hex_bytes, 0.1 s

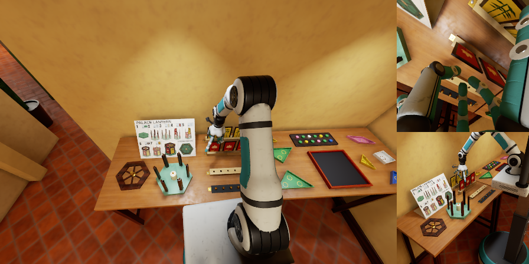R 119 791 599, 0 100 0, 96 0 -29, 23, tips 0 -19 146, 113 -37 129, 11 15 146, -12 17 147, -112 -37 130. Base. Camera 1816, 0 76 64, 100 0 0

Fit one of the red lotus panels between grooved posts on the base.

8008008007FE7FF7D5DC380080080080280E7FF800800800800800800800800800800800800
